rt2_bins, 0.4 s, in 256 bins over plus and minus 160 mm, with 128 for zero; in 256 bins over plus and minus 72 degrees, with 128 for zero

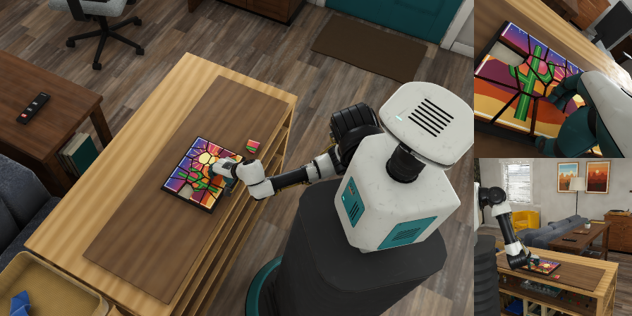R 317 -403 41, 8 -10 -99, 63 -76 13, 48, tips 15 14 124, 23 79 125, 6 75 125, -10 43 56, -22 41 51. Base. Camera 442 377 1428, -13 -52 -84, -98 21 2

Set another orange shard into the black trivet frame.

0 128 128 128 128 128 128 114 127 115 129 129 135 129 128 136 129 128 128 128 128 128 128 128 128 128
